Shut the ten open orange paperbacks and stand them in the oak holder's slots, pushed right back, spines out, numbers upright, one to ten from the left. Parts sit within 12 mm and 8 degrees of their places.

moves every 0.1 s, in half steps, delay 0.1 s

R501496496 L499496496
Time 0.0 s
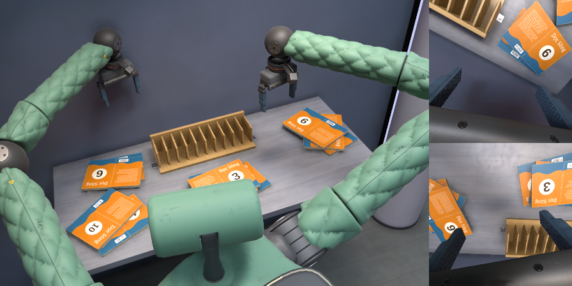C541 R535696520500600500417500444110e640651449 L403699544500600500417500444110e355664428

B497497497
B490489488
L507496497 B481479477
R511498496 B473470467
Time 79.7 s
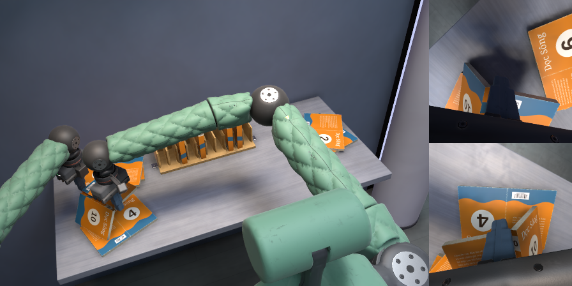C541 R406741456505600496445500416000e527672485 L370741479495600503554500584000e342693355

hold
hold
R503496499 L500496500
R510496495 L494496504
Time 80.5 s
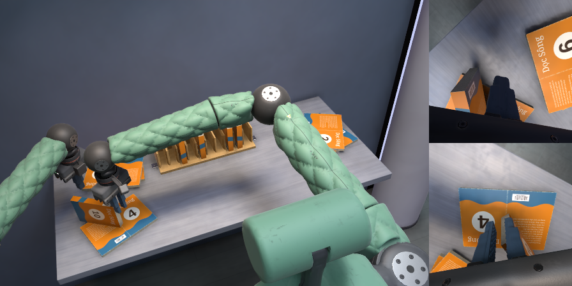C541 R407741455505600497445500416025e528671485 L369739480496600503554500584000e342693356

R493496483500500500535 L498456499
R497496490 L501472498
hold
hold
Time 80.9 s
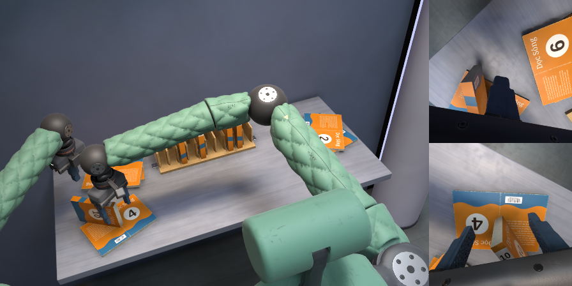C541 R406741452505600497445500416079e525670484 L368731480496600503554500584000e343689356

hold
R508496507 L497492484500484500500
R509498516501500503500 L491486465501466498500
R492502523508500513500 L481480443499444497500
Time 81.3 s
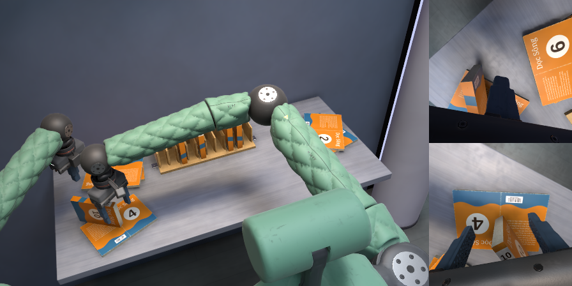C541 R406741452505600497445500416079e526671484 L368731480495600502550500586000e343689356

R470508526515500524500 L475476426498426495500e492510444
R457512528519500530500 L470474420499420496500e492510436
R459512526520500528460 L472474421499420496500e493514439
R475504517513500519460 L479478438499436496500
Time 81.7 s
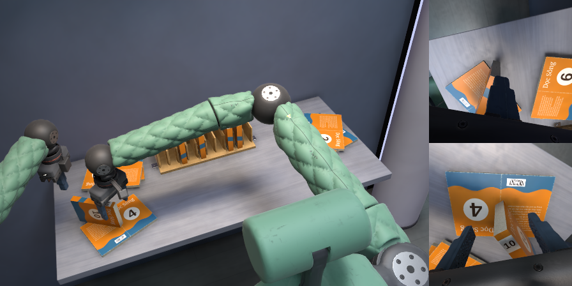C541 R401743458490599506445500416079e528670485 L362727465498600500504500600000e341691342

R492498506504500508460 L488484460499456497500
R501498503499500502460 L496490480500476500500
R503498499500500500467
L501496498
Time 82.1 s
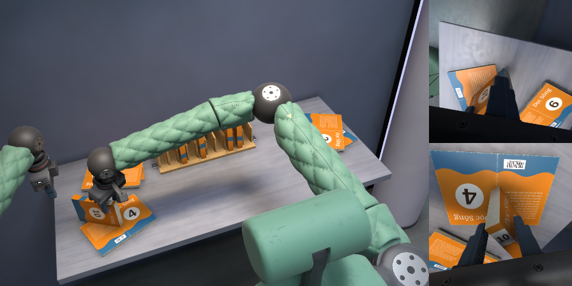C541 R397744461482598511445500416039e529670486 L359724456500600500468500595000e340694334

R503496499
hold
R503496499500500500494
hold
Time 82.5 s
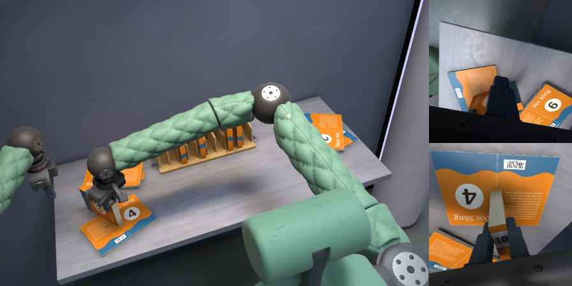C541 R397744460483598511445500416020e528670485 L358724456500600500468500595000e340694333

hold
hold
hold
R505494498
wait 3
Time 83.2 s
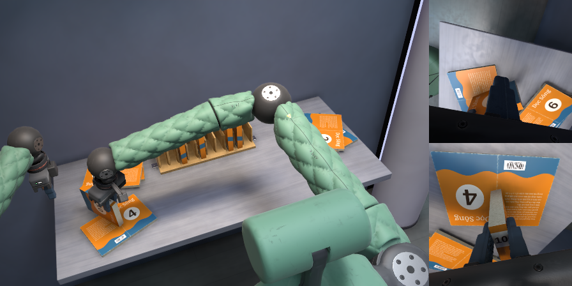C541 R397744460483598511445500416020e528670485 L358724456500600500468500595000e340694334

R503484499501500503500
R506472500501498503500
R525460508502484501500e518498508
R547454518500466500500e545502522
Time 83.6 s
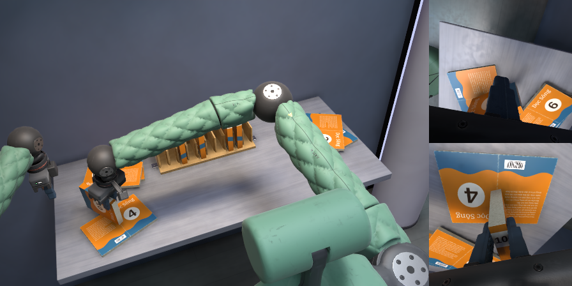C541 R398741460482598511447500415020e529669486 L358724456500600500468500595000e340694334

R579458533499446502500e580520544
R606470542499428502500e605536557
R619476549500418500500e616546556
R619478547500416500500e610552548
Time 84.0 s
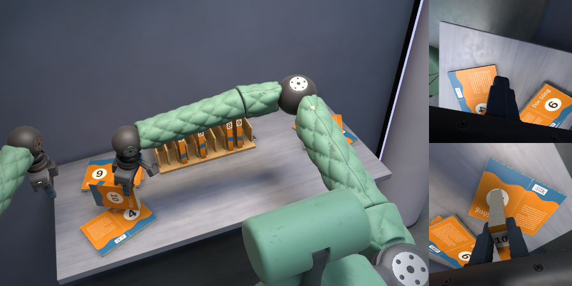C541 R416734468479598502489500401020e548671494 L359724456500600500468500595000e340694334

R619478547501416498500e607550539
R619478547504416495500e596542528
R621480548509418486500e576526518
R620480550516420478500e557502507
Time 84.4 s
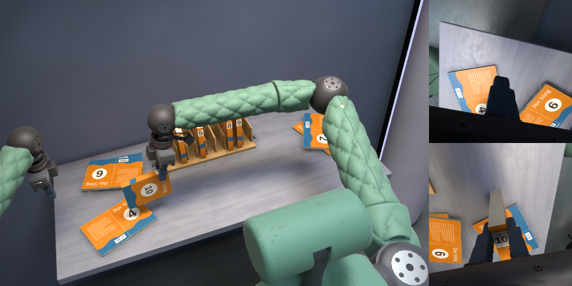C541 R441730479484598492550501413020e573679502 L358724456500600500468500595000e340694333

R613482551529426472500e542476495
R607480553540430469500e535458489
R602480554548434470500e545452486
R598476554551434475500e558454484
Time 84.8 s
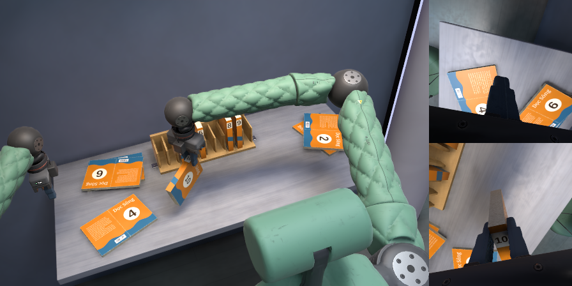C541 R465726490505599512588501452020e586674502 L358724456500600500468500595000e340694333

R597476556555434483500e580464483
R593476557556434490500e601478484 L504496501
R589480554558436497500e622496482 L506496519
R589484554560440504500e643516477 L506496544
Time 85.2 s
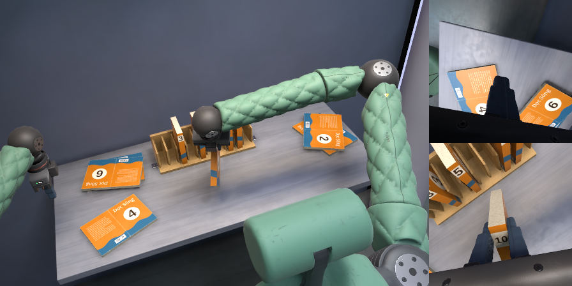C541 R484722502500585553600501499020e605665498 L359724456500600500468500595000e340694333

R593490555561454508500e648536474 L506496580
R601494558563466513500e652556469 L507498610
R601496556562482517500e637566469 L509498617
R601498551561492519500e621576467 L510498613
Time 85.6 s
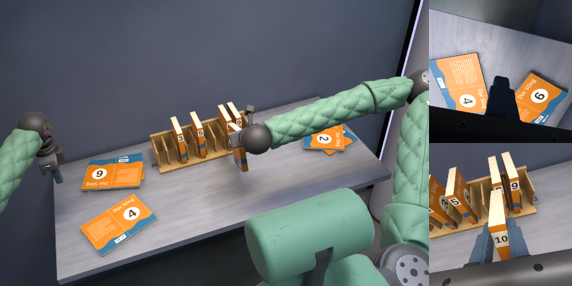C541 R504721515474552581595500530020e637671491 L360724475500600500468500595000e342689348

R583496537549498517500e592566472 L507496591
R558494522534500512500 L504496563
R530496510519500506500 L502494532
R512496502
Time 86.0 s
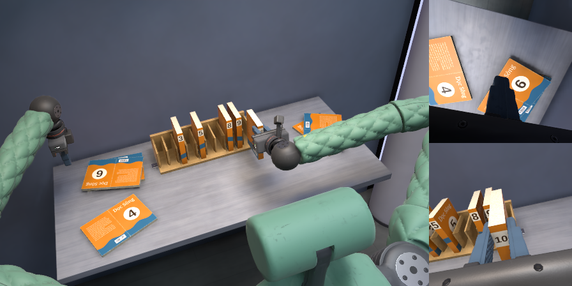C541 R520721522469521593595500532020e659684485 L361724492500600499468500595000e346685366

R503496499
hold
hold
R504498499502500501500
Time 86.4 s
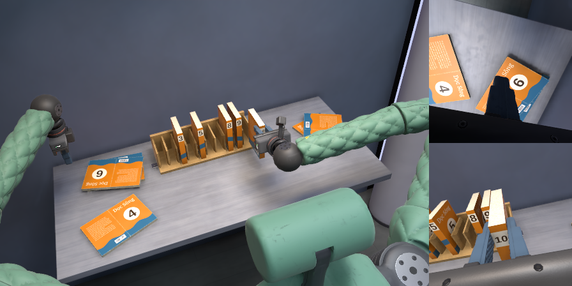C541 R520721522469520593595500532020e661685484 L361724493500600500468500595000e347685368

R501498503
R498500512 L503496499
R490504528
R484512554
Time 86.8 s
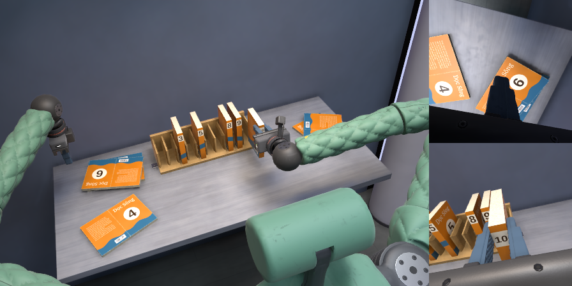C541 R520721524469520593595500532020e660686484 L361724493500600500468500595000e347685368

R477516573502500501500e472510520
R474516582e465506522
R473518580
R479520569
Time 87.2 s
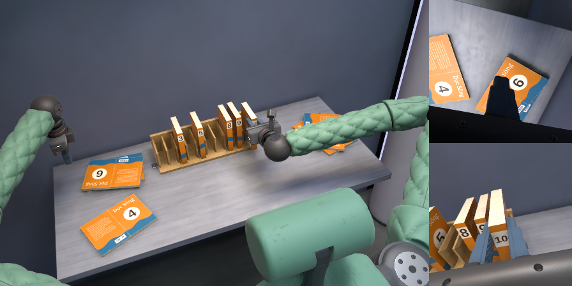C541 R514726540469520593595500532020e655687488 L361724493500600500468500595000e347685368

R484520554
R490516535
R495512520
R499506510
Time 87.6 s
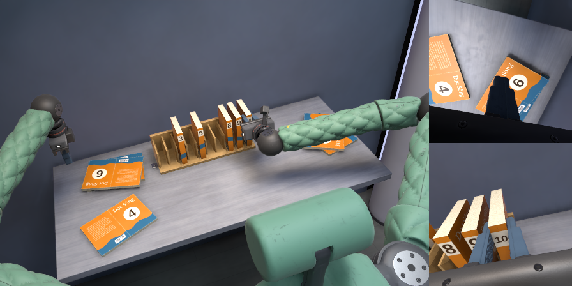C541 R510730551469520593595500532020e651690491 L361724493500600500468500595000e347685368

R501502504
hold
R502498501500500500510
R502498501500500500504
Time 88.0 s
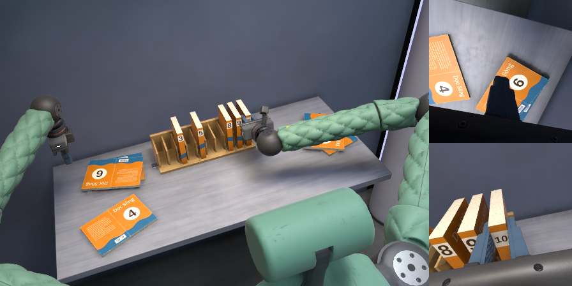C541 R510731552469520593595500532020e650691491 L361724493500600500468500595000e347685368

hold
hold
hold
hold
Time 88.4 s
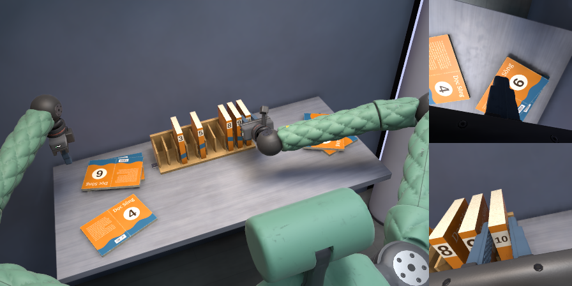C541 R510732552469520593595500532024e650691491 L361724493500600500468500595000e347685368

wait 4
R500498500
hold
R502500501
hold
hold
R506496489 L508504507500490500500e507496523
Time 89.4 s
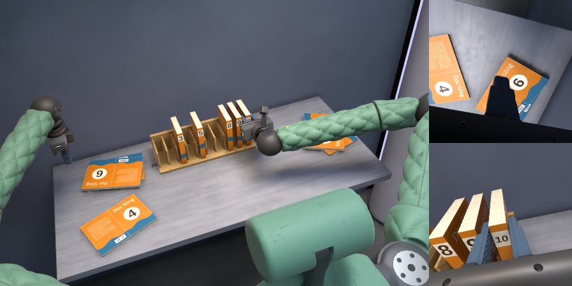C541 R510732552468520593595500532024e650691491 L361724493500600500468500595000e347685368

R512492472 L518512515500476500500e510494533
R519486451 L533524528499456502500e514498545
R520482435498502499500 L542536538499438504500e518502559
R500482432487510495500 L548544544497428503500e523500569
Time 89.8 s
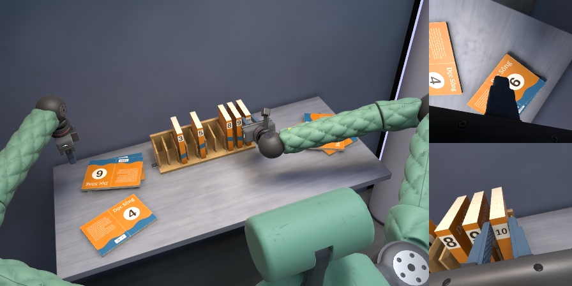C541 R512731547469520593595500532024e652690490 L364727497499600500452500588000e348684371

R470486439473520493500 L550546546497426501500e525502574
R435492448457530490500 L547550548499426502500e526506572
R411494457446538490476 L546548545499428502500e527508570
R399494457441542494500 L546544543498430499500e528510567
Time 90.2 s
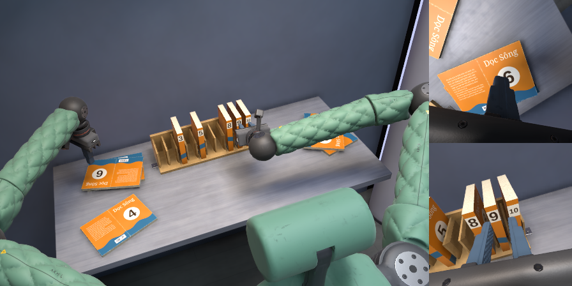C541 R506728534482538591598500519024e639682495 L374738507498600497414500550000e352684383

R394492451437542498500 L547540541498432499500e530510567
R395492449435542503500 L538528532499446502500
R393490447435542510500e351518521 L529516520499464502500
R391490448436542514500e366530516 L514506509500482500500
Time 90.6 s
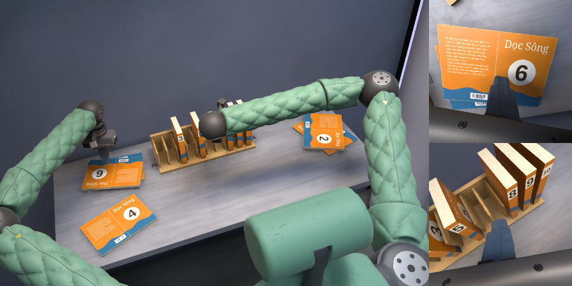C541 R483728525508575566599500488000e604677502 L383747516500600495400500505000e357684394

R389488447439542517500e377524507
R386486449442542522500e388514500
R393484453447538526500e413526500 L503496497
R417486463460530524500
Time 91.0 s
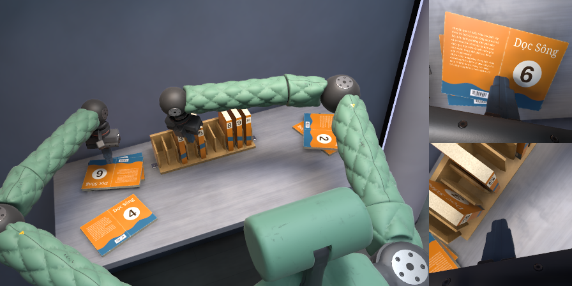C541 R459726514512597523590499457000e579679503 L384749517500600495400500497000e358685396

R446492478475522517500
R474496489486512510500
hold
hold
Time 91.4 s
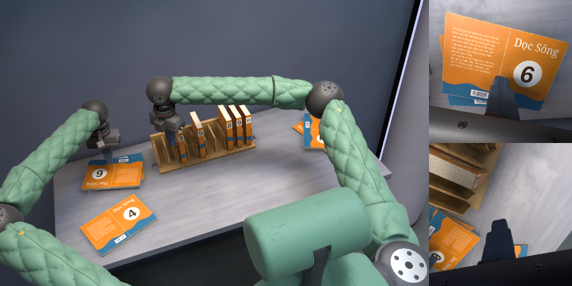C541 R445724509501600500582499443000e570684503 L384749517500600495400500497000e358685396

hold
L501518498
L501540498
L501552498
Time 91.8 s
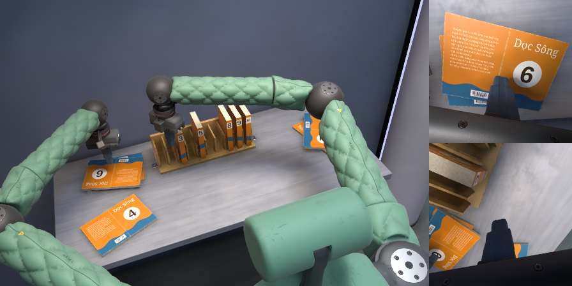C541 R445724508500600499582499443000e571684504 L384750517500600495400500497000e357685396

L501548498
L503532499e506518519
L505518498
L509504492
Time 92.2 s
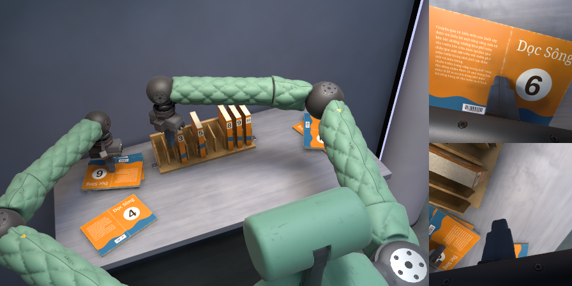C541 R445724509500600499582499443000e571684504 L384761517500600495400500497000e357690396

R503496499 L515500486
L524502479
L527500476
L527500477
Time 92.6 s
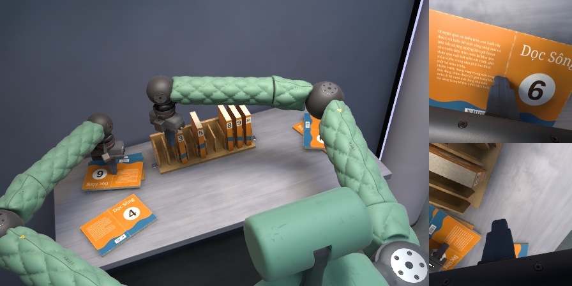C541 R445724509500600500582499443000e571684504 L386761515500600495400500497000e356689395

L520498484
L514490490
R500498500 L506478494
R487502506503494499500 L503466492e506492508
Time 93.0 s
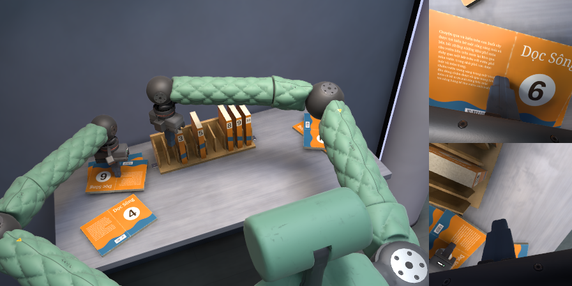C541 R445724509500600499582499443000e571684504 L390761512500600495400500497000e355689393

R468510514503488499500 L504462482e503486499
R440522528504478499500 L507462456
R416534543507470498500 L508464433
R399540548507464498500e382528474 L510460421
